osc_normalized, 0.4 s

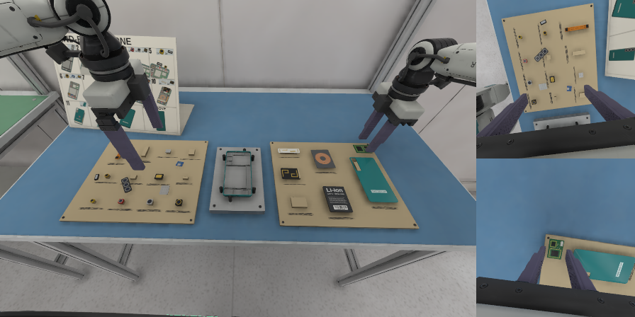R 593 -390 34, 0 0 -100, -100 -2 0, 46. L 465 228 137, 0 0 -100, 100 1 0, 128. Base. Head 2 50. Camera 147 3 459, 65 2 -76, 3 -100 0

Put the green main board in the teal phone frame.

[0.006, 0.001, -0.106, 0.000, 0.000, 0.000, 0.29, 0.000, 0.000, 0.000, 0.000, 0.000, 0.000, -1.00, 0.000, 0.000, 0.000, 0.000, 0.000]
